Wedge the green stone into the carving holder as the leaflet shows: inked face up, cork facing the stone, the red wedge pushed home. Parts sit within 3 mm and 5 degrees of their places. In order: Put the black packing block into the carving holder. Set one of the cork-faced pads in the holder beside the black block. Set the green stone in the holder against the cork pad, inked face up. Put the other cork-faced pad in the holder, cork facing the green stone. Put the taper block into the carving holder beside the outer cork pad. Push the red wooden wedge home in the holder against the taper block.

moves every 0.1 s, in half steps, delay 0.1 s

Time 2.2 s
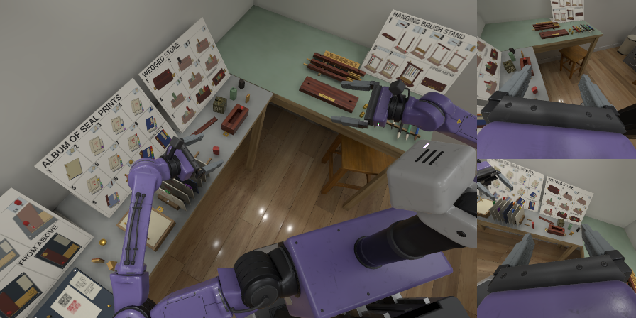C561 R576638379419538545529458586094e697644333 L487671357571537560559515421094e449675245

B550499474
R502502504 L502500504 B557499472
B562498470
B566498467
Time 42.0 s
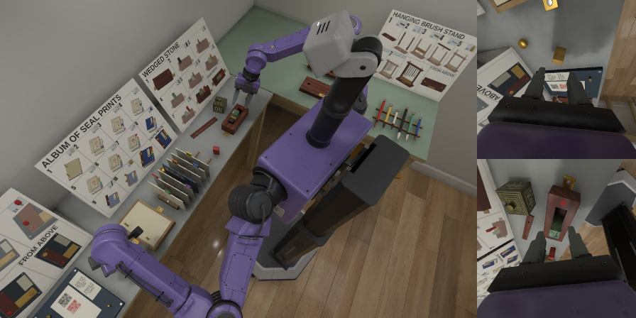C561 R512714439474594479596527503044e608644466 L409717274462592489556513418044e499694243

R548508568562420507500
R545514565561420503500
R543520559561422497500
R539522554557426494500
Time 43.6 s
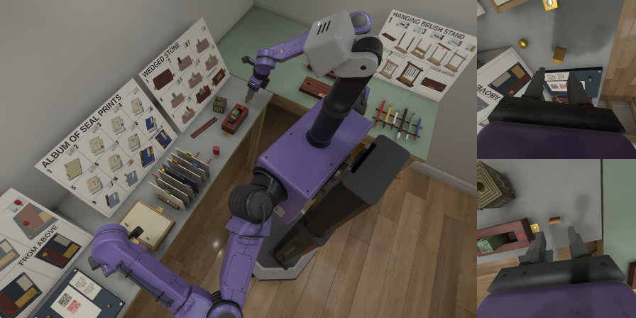C561 R524723461492599507554498584044e607639465 L409717274462592489556513418044e500694243

R489530506485502482500
R496534501493500492500
R500532500
R500522500
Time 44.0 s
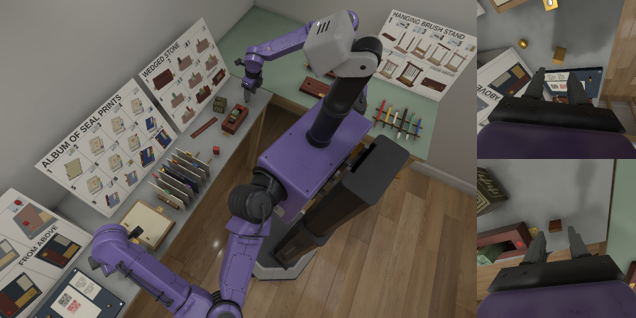C561 R523729461500600500554500584044e600641466 L409717274462592489556513418044e500694243

R501510502
hold
hold
hold
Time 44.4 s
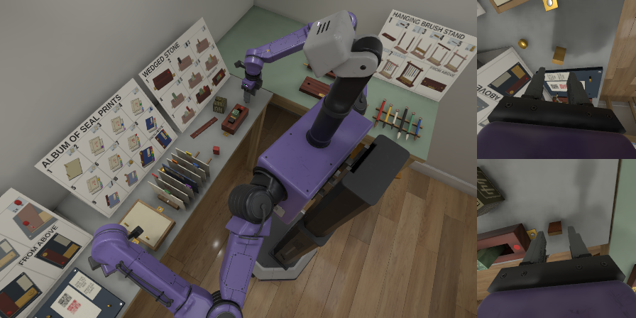C561 R523730462500600500554500584044e600642466 L409717274462592489556513418044e499694243

R500500500500500500460
R500500500500500500460
R500500500500500500473
hold
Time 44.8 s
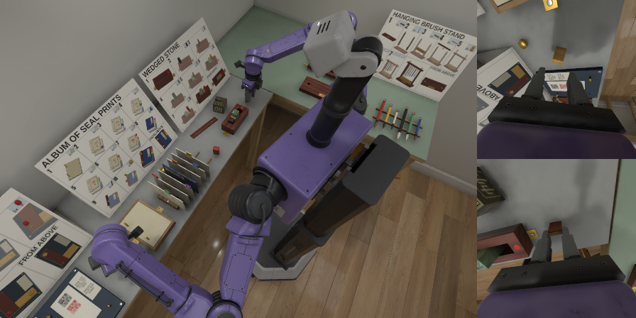C561 R523730462500600500554500584024e600642466 L409717274462592489556513418044e499694243

R500496500
R499474498500498500500
R496450495503490503500
R488430485517462511500
R480422475532434523500
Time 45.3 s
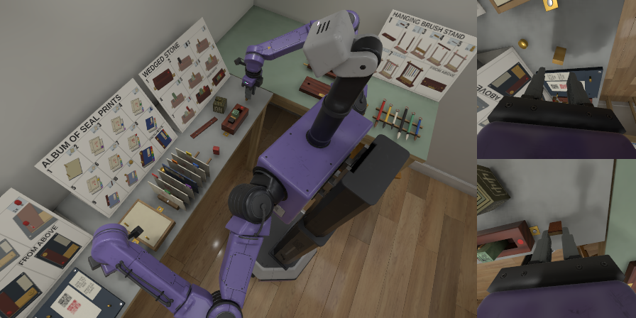C561 R522723461497600503547498588024e602638465 L409717274462592489556513418044e499694243

R475424467541414530500
R472432463543408529500
R472446459540408522500
R473458456535410509500
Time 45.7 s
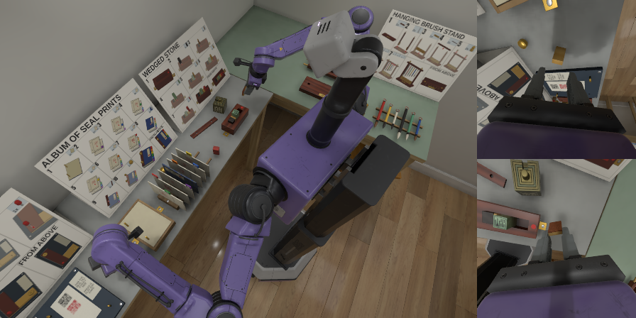C561 R517710454473594521494476597024e610633462 L409717274462592489556513418044e499694243

R473474448528410494500
R474488441521410482500
R477504436513414472500
R480514439509420467500
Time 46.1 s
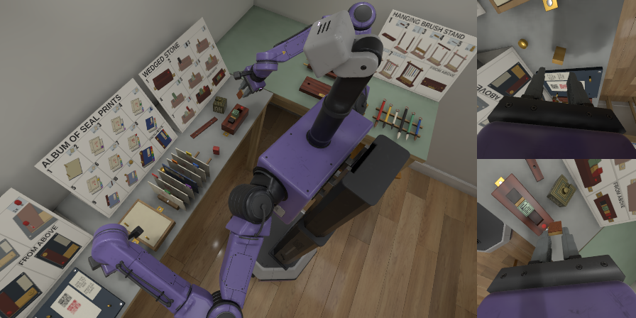C561 R513707444470594518441467573024e604628460 L409717274462592489556513418044e499694243

R487518454503434467500
R495516470496452472500
R499510485496474482500
hold
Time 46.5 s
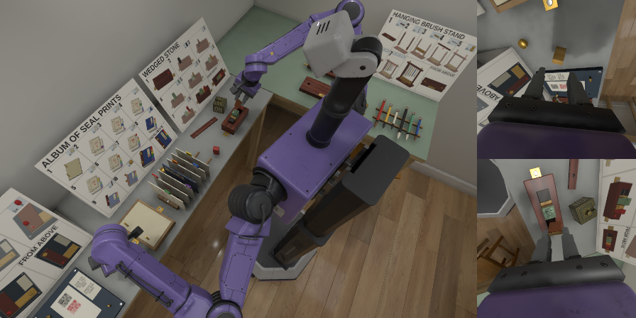C561 R511710437483598510415480549024e594626458 L409717274462592489556513418044e499694243

R502500499499498498500
hold
hold
R501518502
R499534503
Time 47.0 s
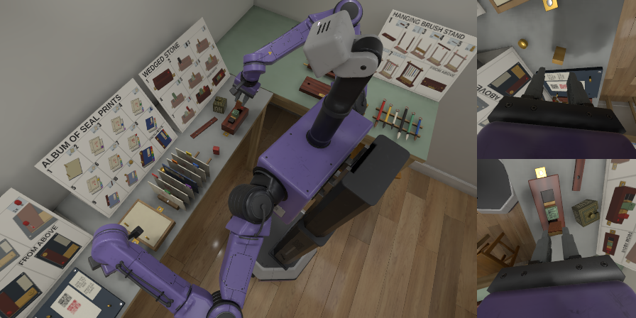C561 R511710437483598509414481548024e594627459 L409717274462592489556513418044e499694243

R500544500499500498500
R500540500
R500532500
R500522500499500498500
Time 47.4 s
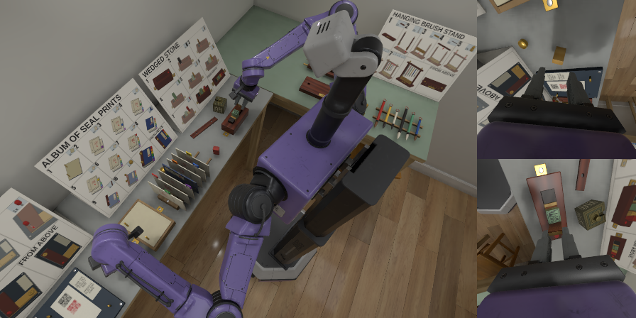C561 R511718437484598509414482548024e591629460 L409717274462592489556513418044e500694243

R504512499
R506506498
R506506498497500497500
R500508500495500491500
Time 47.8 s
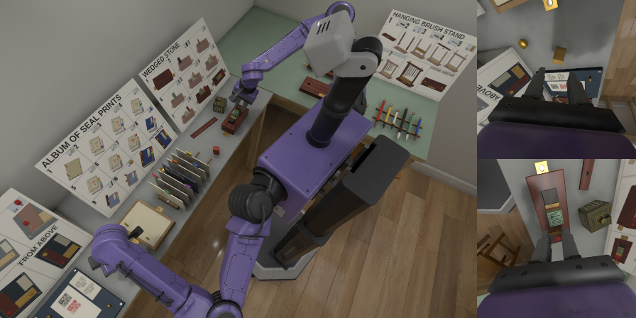C561 R511720437485599509414483548024e590630460 L409717274462592489556513418044e499694243

R496514501491500482500
R494520500490500478500
R493524498489500481500
R494526496491500486500
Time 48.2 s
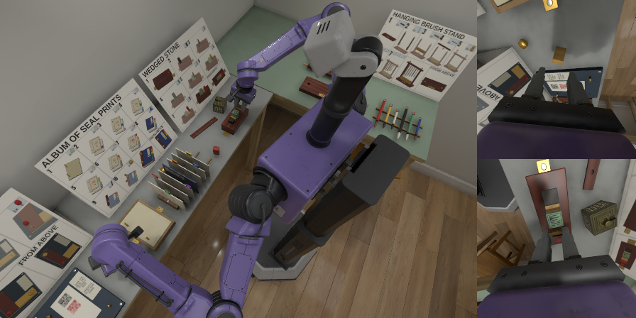C561 R510723437496600503413495549024e584632460 L409717274462592489556513418044e500694243

R497524497
R497520497
hold
hold
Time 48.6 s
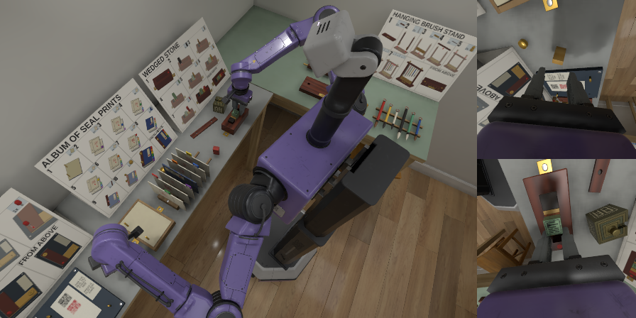C561 R510727437500600500413500549024e581634460 L409717274462592489556513418044e499694243

hold
R499502498500500500520
hold
hold
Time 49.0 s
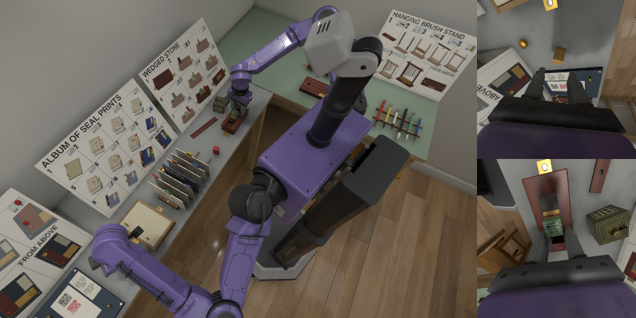C561 R510727436500600500413500549044e580634460 L409717274462592489556513418044e499694243

hold
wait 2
R501474502
R501446504503502501500
R514418520506514506500
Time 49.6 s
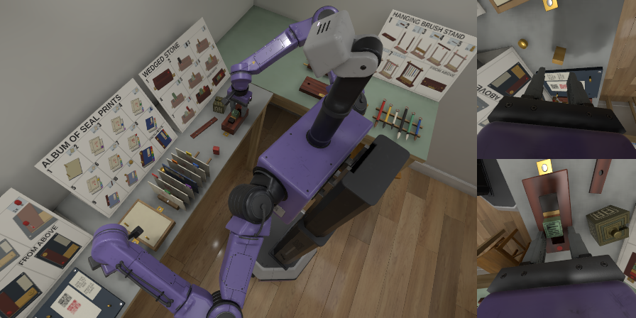C561 R509725437500600500413500549044e582632460 L409717274462592489556513418044e500694243

R530406540512528510500
R547404564518540515500
R559412581522548520500
R570428594521552522500
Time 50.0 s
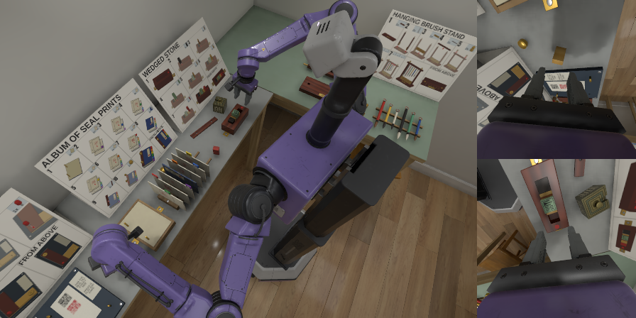C561 R515708445493599509424489564044e599625458 L409717274462592489556513418044e499694243

R575444600520554525500
R580464607518552527500
R582480608517548528500e632578501
R581490607514544527500e624620506
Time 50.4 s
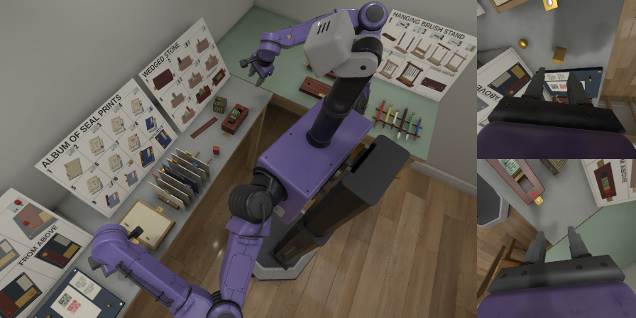C561 R529698463482595525452469582044e625632457 L409717274462592489556513418044e499694243

R574496599513542525500e606646506
R561500580512534521500e577626495
R545502558507526514500e550596492
R524502532505514507500e525552493
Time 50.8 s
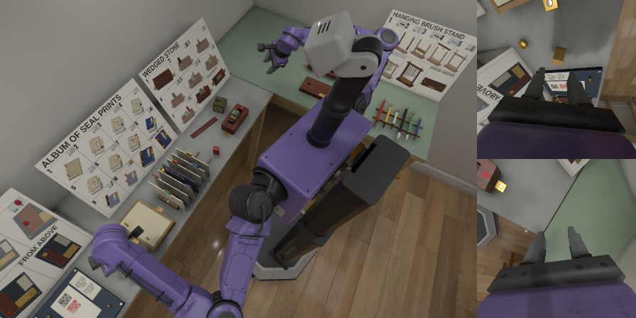C561 R542697480474589537478458588044e641656457 L409717274462592489556513418044e499694243

Re508518497
hold
hold
hold
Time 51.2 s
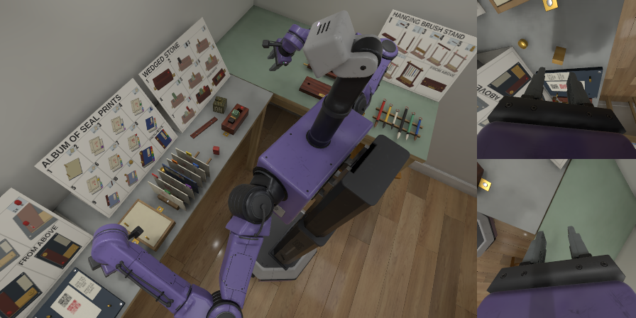C561 R544697482475588539483456588044e642658457 L409717274462592489556513418044e499694243

L501510504505500485500
L500522506510500469500
R500500500 L499532509514502452500
L499536509516502445500
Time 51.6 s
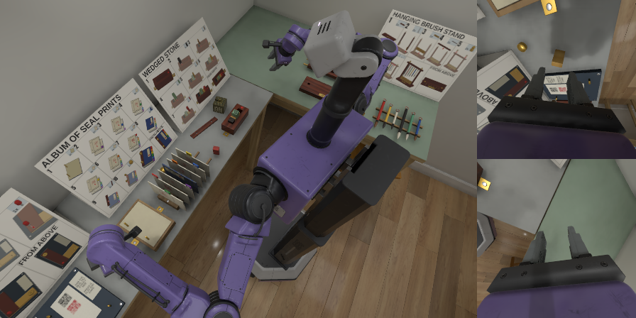C561 R545697482475588539483456588044e642658457 L409720275474596492557509418044e493690243

L500536506514500457500
L501536504509500471500
L501536502
L501534502
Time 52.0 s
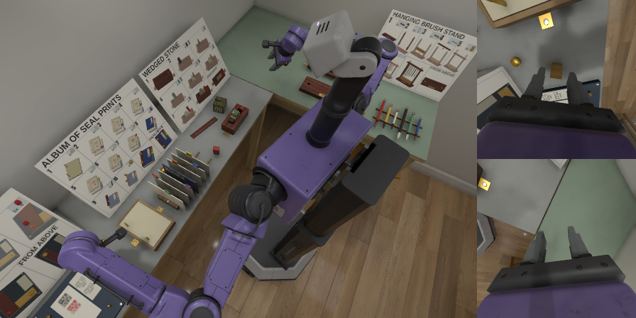C561 R545697482475588539483456588044e642658457 L409728276500600500558500418044e486686245

L500524500
hold
L500502500
hold
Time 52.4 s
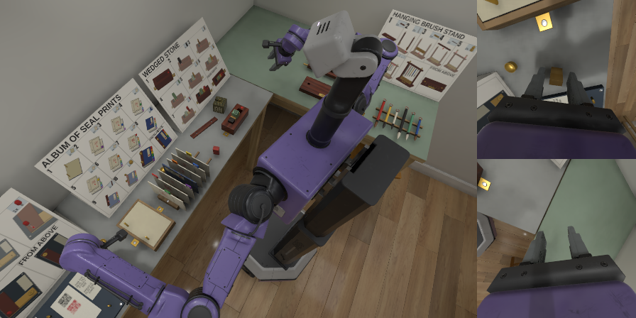C561 R545697482475588539483456588044e642658457 L409731276500600500558500418044e486687245

hold
L500500500500500500460
L500500500500500500460
L500500500500500500460
L500500500500500500490
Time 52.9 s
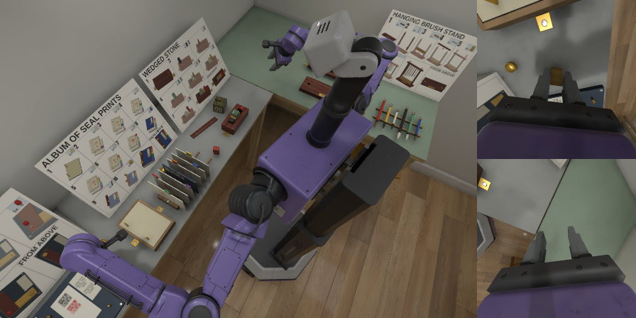C561 R545697482475588539483456588044e642658457 L409731276500600500558500418024e486687245

L501484502500500500490
L504458505500500500490
L512426521501498502500
L525402544501494508500
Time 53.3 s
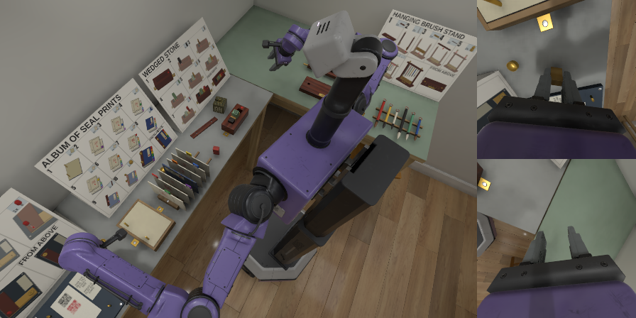C561 R544697482475588539483456588044e642658457 L409726277500600500558500418024e486685244

L536386564498492513500
L544382573499492515500e495466493
L547386583500492517500e490462495
L553400592502490518500
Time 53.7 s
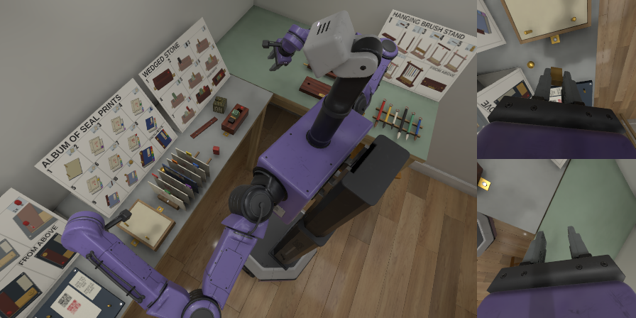C561 R545697482475588539483456588044e642659457 L416705288491600500561505421024e485679243

L559416604502490518500
L568438616506490517500
L573460624508492516500
L574478628512494515500
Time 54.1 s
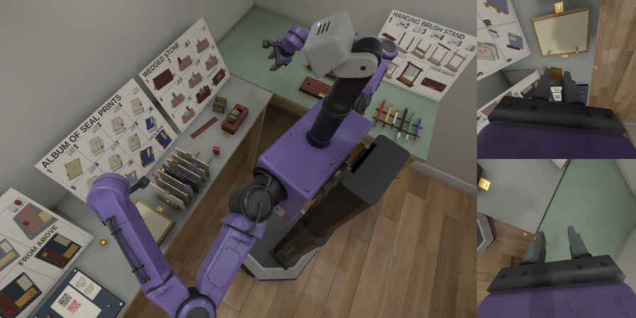C561 R545697482475588539483456588044e642658457 L427691307479598501565515425024e479676246

L577490629515494512500
L580498633518494504500
L583500634521494499500
L583500634521494494500
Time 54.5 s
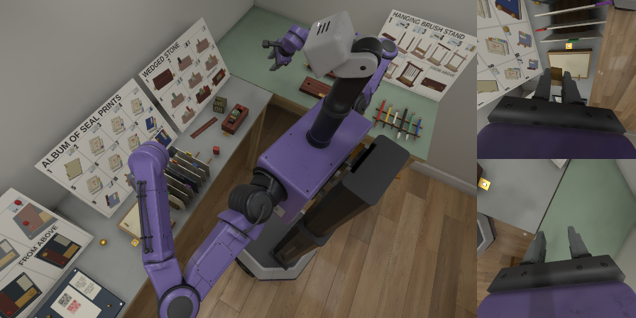C561 R545697482475588539483456588044e642658457 L442689331473596508567525430024e468671253

L582500632520494491500
L584500631519494489500
L584500631519496487500
L585500633518496485500
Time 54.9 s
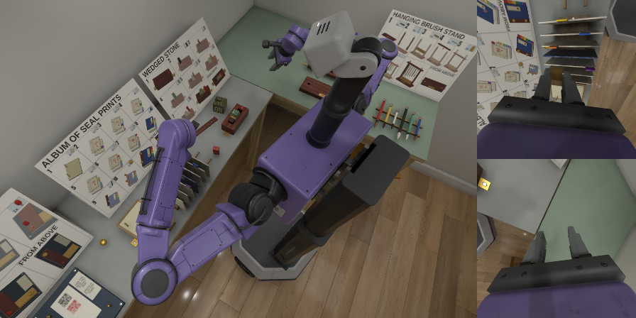C561 R545697482475588539483456588044e642658457 L457689355476596517571529436024e457652267

L585500633515494484500
L587500632513494484500
L587500632511494483500
L586500630509494484500
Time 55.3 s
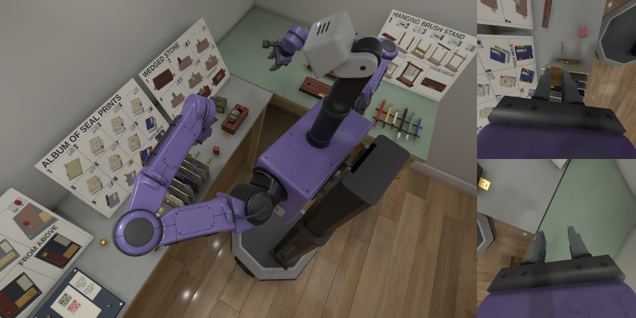C561 R545697482475588539483456588044e642658457 L473689379484596523576527441024e451637292

L584500631505494485500
L583502629502494489500
L583504627497492491500
L583510627494492494500
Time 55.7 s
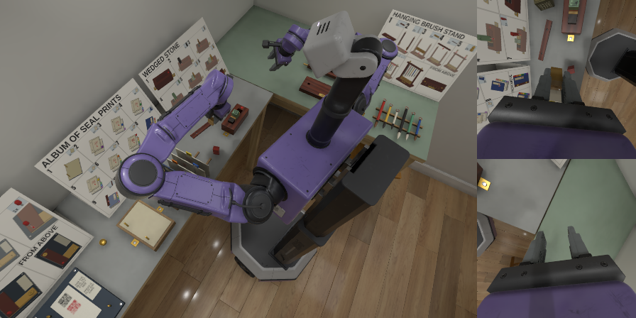C561 R545697482475588539483456588044e642658457 L489689403491597524580521444024e453630320

L581524624493490498500
L577542619492490501500
L569564609491490503500
L559580598492490507500
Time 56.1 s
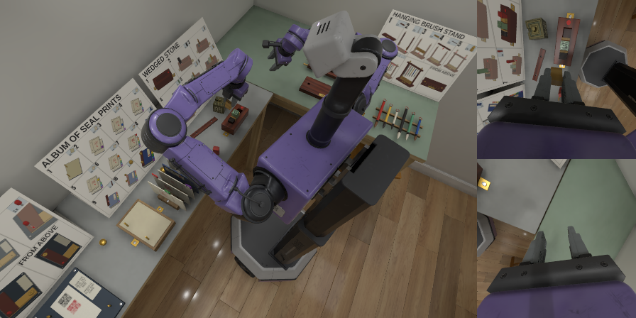C561 R545697482475588539483456588044e642658457 L503694425490598516584517448024e466631348

L547582577493492509500
L533572554493494509500
L518548532496496508500
L507524514
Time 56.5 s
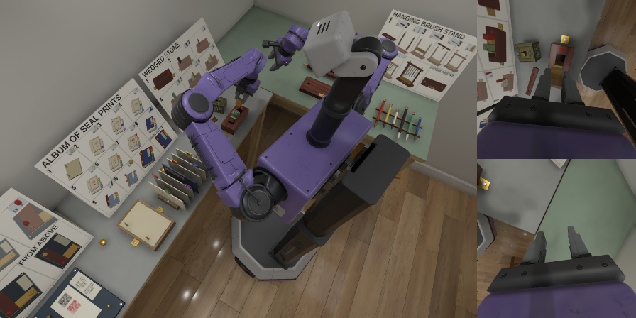C561 R545697482475588539483456588044e642658457 L512708438485598510585518451024e478638363

L501508504501498502500
hold
hold
hold
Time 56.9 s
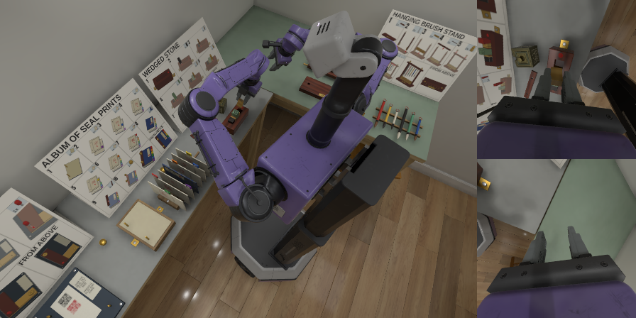C561 R545697482475588539483456588044e642658457 L513710439483598509586519452024e479638364

L496516501
L494532500
L496544499499500498500
L497542499
L500534500499500498500
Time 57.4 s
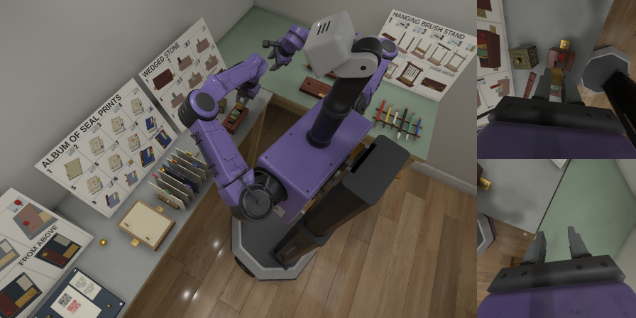C561 R545697482475588539483456588044e642659457 L512716439484598509586519452024e478642365

L500524500499500498500
L504512499
L505506496499500498500
L503506497498500494500
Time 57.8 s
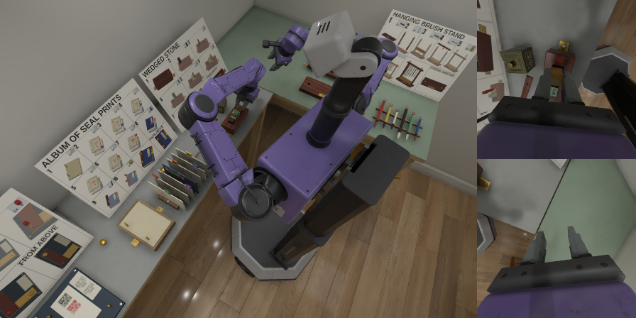C561 R545697482475588539483456588044e642658457 L512720439485598509586517452024e477643365

L500508500495500491500
L496514501490500484500
L494518500488500479500
L493524498491500480500
